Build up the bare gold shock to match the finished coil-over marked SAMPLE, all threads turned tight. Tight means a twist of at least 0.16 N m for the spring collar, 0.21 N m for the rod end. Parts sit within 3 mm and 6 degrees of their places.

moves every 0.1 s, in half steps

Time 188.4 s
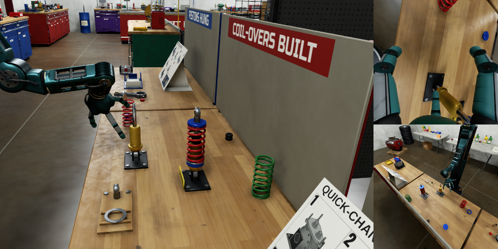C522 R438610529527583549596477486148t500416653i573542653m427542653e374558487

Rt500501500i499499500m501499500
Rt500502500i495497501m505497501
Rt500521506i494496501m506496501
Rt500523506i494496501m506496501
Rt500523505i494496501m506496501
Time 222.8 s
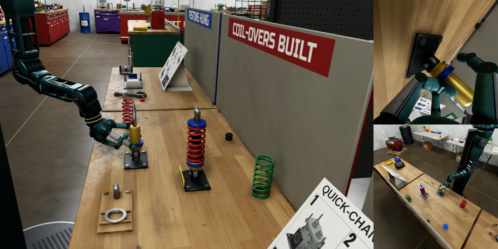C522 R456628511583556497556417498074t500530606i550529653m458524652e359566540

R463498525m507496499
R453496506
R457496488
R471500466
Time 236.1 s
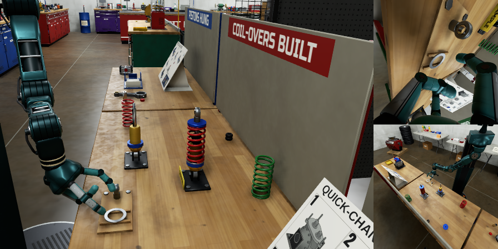C522 R448629426570571496571430496078t500530607i548528653m452528653e389574486

hold
R499500502
hold
hold
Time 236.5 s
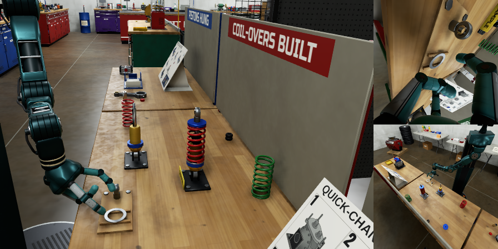C522 R447629426570571496571430496078t500530607i548528653m452528653e389574487

R505516498
R515538497
R520548497501500498500
R519542499
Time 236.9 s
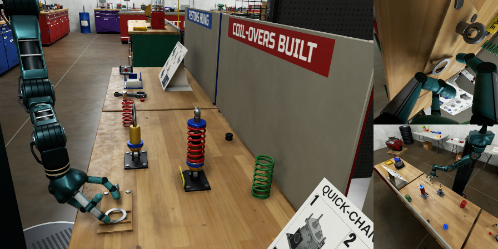C522 R450636426571571497570429496078t500530607i548528653m452528653e391572485

R514530499
R509516500
R503508499
hold
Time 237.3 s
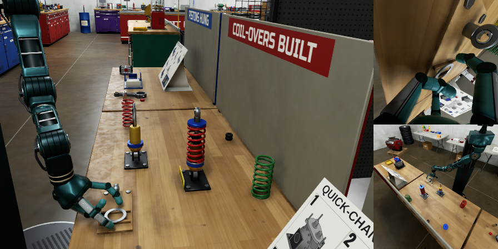C522 R452639426571570497570429496078t500530607i548528653m452528653e393570483

R500500500
hold
Ri497498500m503498500
Ri488493500m512493500
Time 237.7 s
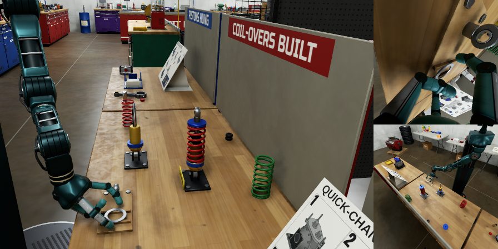C522 R452639426571571497570429496076t500530607i547527653m453527653e393570483

Ri489493501m511493501
Ri489494501m511494501
Ri490494500m510494500
Ri489494500m511494500
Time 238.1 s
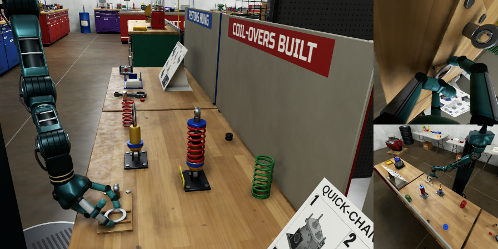C522 R452639426571571497570429496057t500530607i535520654m465520654e393570483

Ri489494499m511494499
Ri489493499m512493499
Rm511494498
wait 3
R500496500e500494500
R500486500e500482500
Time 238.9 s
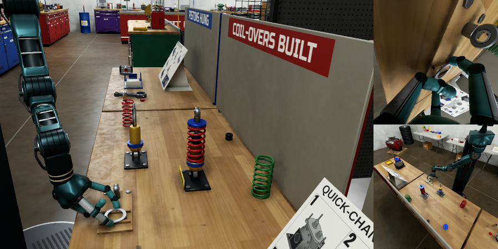C522 R452638426571571497570429496056t500530607i535520655m466520655e393569483

R500470500e500468500
R500454500e499460502
R500442500e498460504
R500446500e498460504
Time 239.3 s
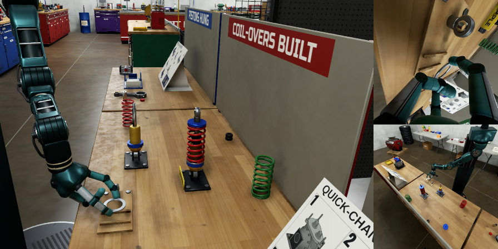C522 R452629426571571497570429496056t500530607i535520655m466520655e393562484

R500454500e499460502
R500462500e500458500
R500462500e500458500
R500460500e500458500
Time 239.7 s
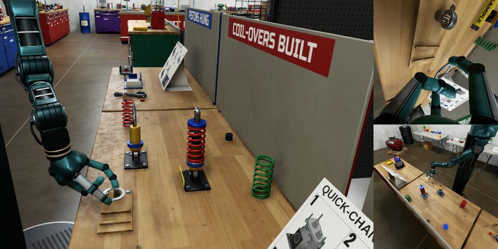C522 R452620426571571497570429496056t500530607i535520655m466520655e393554484

R500456500e500458500
R500458500e500458500
R500460500e500458500
R500462500e500458500
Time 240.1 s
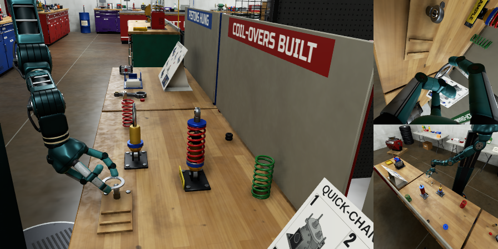C522 R452612426571571497570429496056t500530607i535520655m466520655e393545484

R500470500e501454498
Re501470498
hold
hold
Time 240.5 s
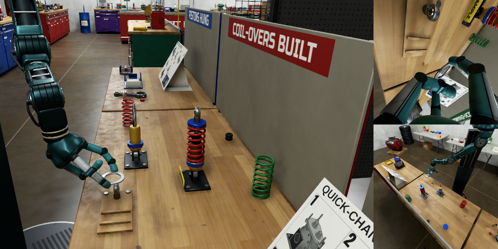C522 R452609426571571497570429496056t500530607i535520655m466520655e393539483

hold
R500498500
R501498503
R503490520497502501500
R505482544497504501500
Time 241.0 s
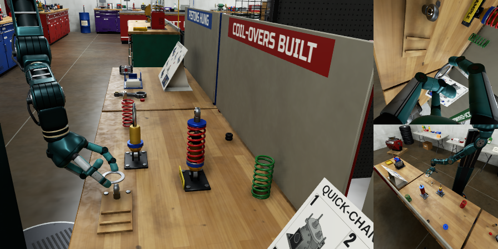C522 R452609427571571496571429496056t500530607i535520655m466520655e393541485

R506472572495506502500
R508464589495508502500
R509458603494510499500
R510452615493512496500
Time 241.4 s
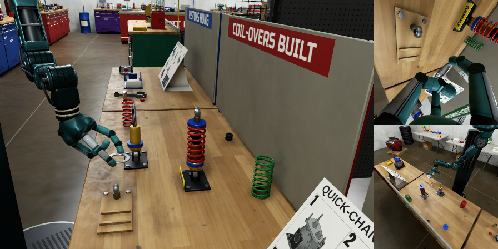C522 R454602443569571489571430495056t500530607i535520655m466520655e388555503

R508450623492510493500
R506448626493508492500
R505450628495508488500
R503450627498506483500
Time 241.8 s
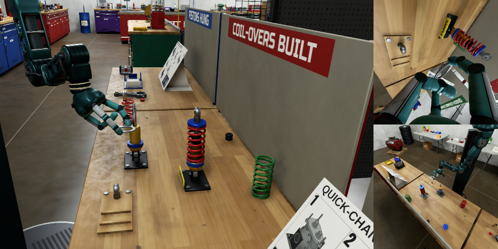C522 R455591469572567480567426494056t500530607i535520655m466520655e380563522

R501452626502504480500
R501454626505500478500
R500466628507498479500
R500480628508496482500
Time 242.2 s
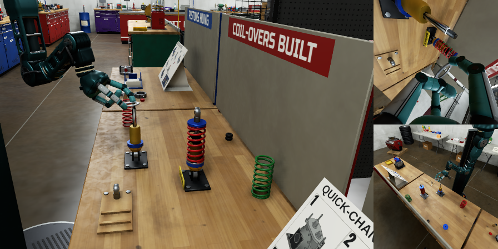C522 R455582495580557479556418491056t500530607i535520655m466520655e369566535

R499512605507494492500
R504548564506494506500
R505574528506496515500
R502582508506498522500
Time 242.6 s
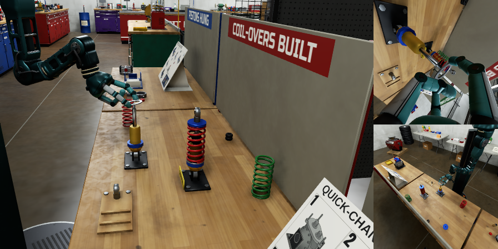C522 R455589510579559484557419489056t500530607i535520655m466520655e362567539

R500570500505498521500
R500548500505500516500
R499528502503500511500
R499516502
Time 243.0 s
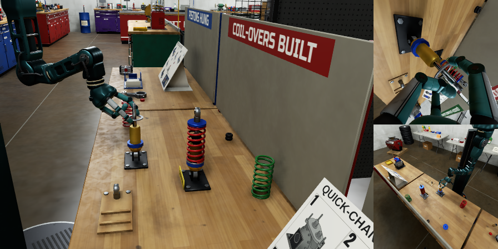C522 R454601510572568486567427487056t500530607i535520655m466520655e365567537

R500508500
hold
hold
hold
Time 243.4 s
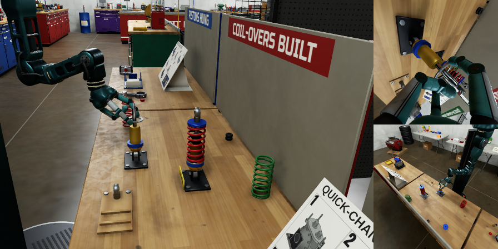C522 R454602510571569486567427487056t500530607i535520655m466520655e365567537

R500500500
R498510499
R498522499502500501500
R498528499
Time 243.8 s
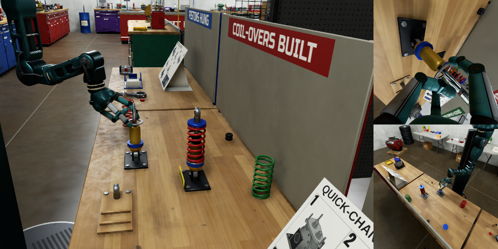C522 R454605510571569486568428486056t500530607i535520655m466520655e365567538

R498526499
R498524499
R500520500
R500514500
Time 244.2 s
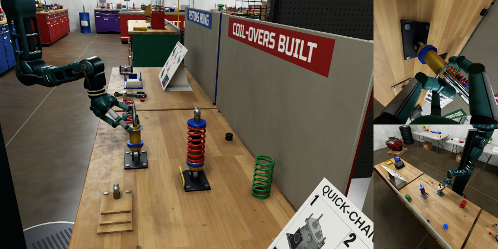C522 R454609510571569487568428486056t500530607i535520655m466520655e364567538

R500508500
hold
R501502498
hold
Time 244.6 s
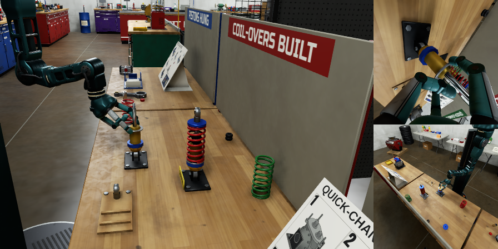C522 R454610510571569487568428487056t500530607i535520655m466520655e364567538

hold
R501518498500500496500
R501536498499500493500
R500548500
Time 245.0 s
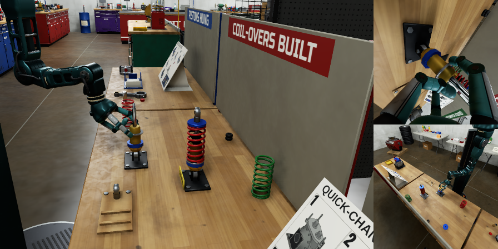C522 R454615510573567487565426487056t500530607i535520655m466519655e362567538

R500548500
R500540500
R500530500
R500518500
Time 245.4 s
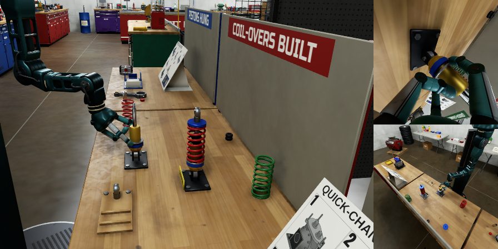C522 R454623510573567487565425487056t500530607i535520655m466520655e362567539

R501510498
R501504498
hold
hold
Ri514508500m486508500
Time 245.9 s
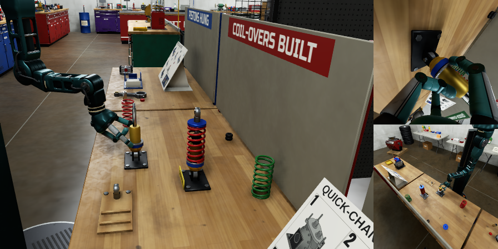C522 R454623510573567487565425487057t500530607i535520655m466520655e362567539

Ri516509501m485509501
Rm484509501
Ri509505498m489506498
Ri502501497m497502497
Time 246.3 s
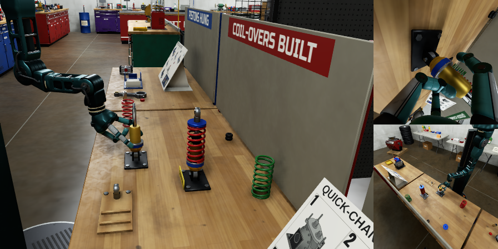C522 R454623510573567487565425487081t500530607i551529655m450529655e362567539

R499500502m500500498
Ri498499498m502499499
hold
Rm501499499
hold
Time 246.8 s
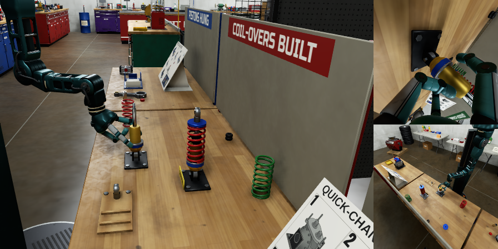C522 R454623510573567487565425487078t500530607i549528653m451528653e362567539

hold
hold
R477494504
R454486509
R441482516495496504500
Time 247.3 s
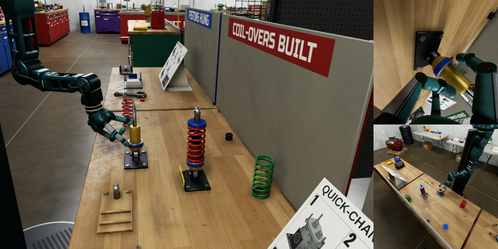C522 R450622511573567487565426487078t500530607i549528653m452528652e358566540

R447476521490488510500
R466466536478470520500
R488456551466454525500
R514448558458442523500
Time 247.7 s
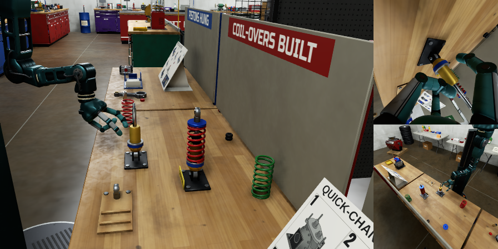C522 R442616518567573490574434511078t500530607i549528653m452528652e352566541

R533444559455438516500
R553442557454438509500
R568440551455436503500
R580442546454438500500
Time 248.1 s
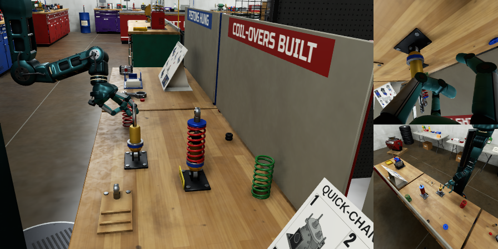C522 R451604530565576495562451562078t500530607i549528653m452528652e361567538

R589442542453438499500
R597442540452440496500
R601440537450440495500
R604440535448442492500
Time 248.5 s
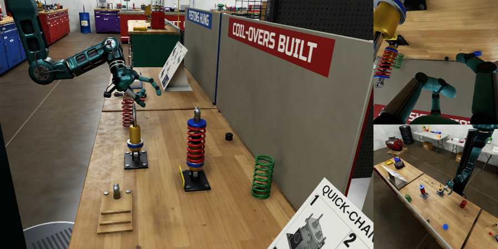C522 R471592538568573498527478594078t500530607i549528653m452528652e375566541

R607438534446442491500
R609440535447444489500
R611440534445446488500
R611440531445448488500
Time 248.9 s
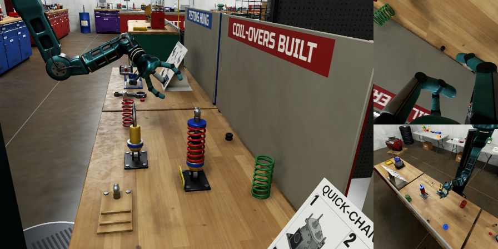C522 R493579545573568499487516598078t500530607i549528653m452528652e389562546

R612438532442450489500
R613438530441450488500
R612440529441452488500
R610440528441454488500
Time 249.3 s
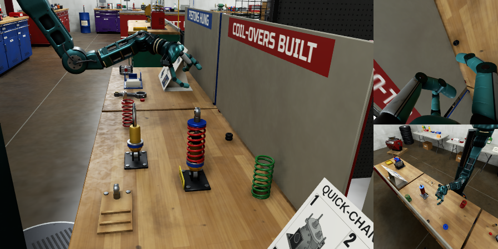C522 R517566552579562498458555572078t500530607i549528653m452528652e403556549

R611438531439454487500
R607438529441456488500
R603442525441458491500
R585452519451466494500
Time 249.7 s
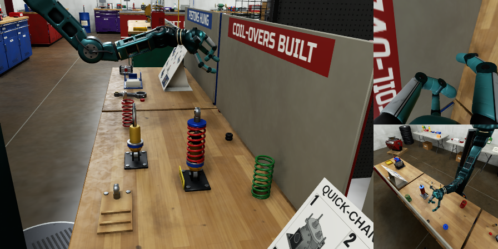C522 R539553559584555497448581527078t500530607i549528653m452528652e418546550

R567462516462474495500
R543476510477482496500
R524486506488488498500
R508496502494494499500
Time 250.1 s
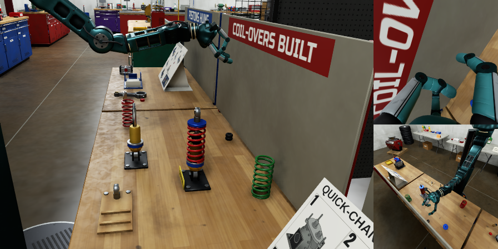C522 R550547561585552498448585502078t500530607i549528653m452528652e426538550

hold
R499500497
hold
hold
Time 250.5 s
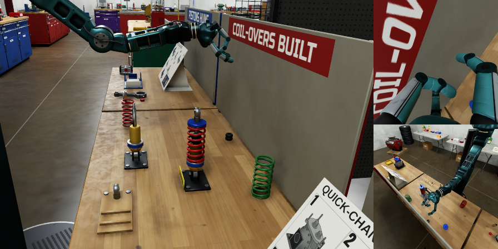C522 R550547561586552498448586501078t500530607i549528653m452528652e427537550

R500502500
R500504500
R499512502e500510500
R500520500e500522500
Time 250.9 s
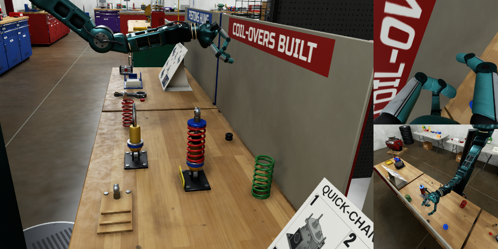C522 R550548561586552498448586501078t500530607i549528653m452528652e427538550

R500530500e500532500
R502536501e500536500
R500544500e500542500
R500552500e500544500
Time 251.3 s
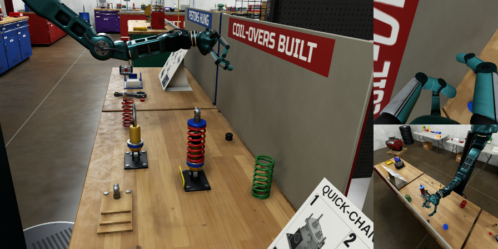C522 R550555561586552498448586501078t500530607i549528653m452528652e427545550

R500552500e500544500
R500550500e500544500
R500544500e500544500
R500542500e500544500
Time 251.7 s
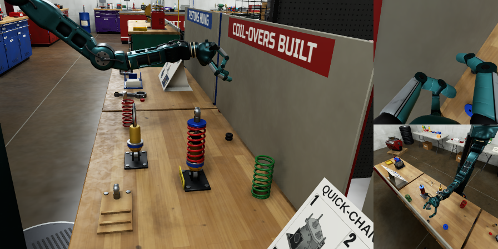C522 R550566561586552498448586501078t500530607i549528653m452528652e426555550

R500542500e500544500
R500544500e500544500
R500546500e500544500
R500544500e500544500
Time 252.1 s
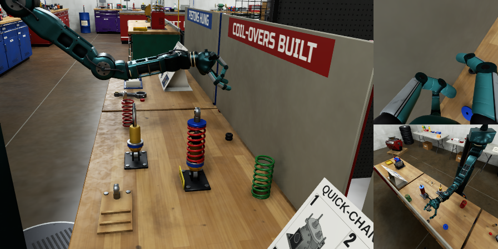C522 R550575561586552498448586501078t500530607i549528653m452528652e426564550

R500544500e500544500
R500542500e500544500
R500544500e500544500
R500544500e500544500
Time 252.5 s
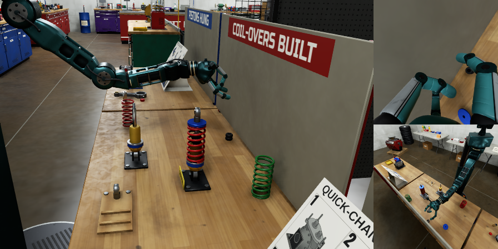C522 R550584561586552498448586501078t500530607i549528653m452528652e426573550

R500546500e500544500
R500544500e500544500
R500544500e500544500
R500542500e500542500
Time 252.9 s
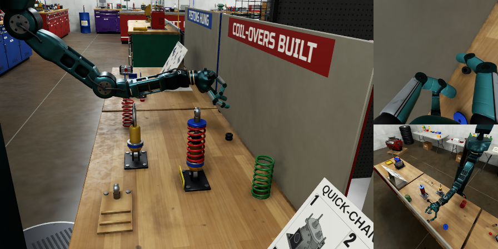C522 R550593561586552498448586501078t500530607i549528653m452528652e426582550

R500540500e500542500
R500540500e500542500
R500542500e500542500
R500542500e500542500
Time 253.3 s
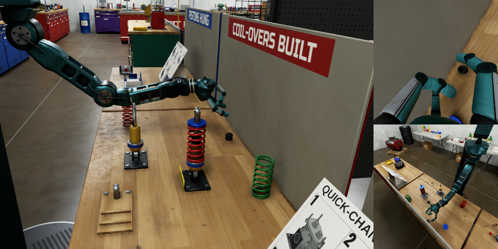C522 R550602561586552498448586501078t500530607i549528653m452528652e426591550

R500544500e500542500
R500540500e500542500
R499542502e500542500
R500540500e500542500
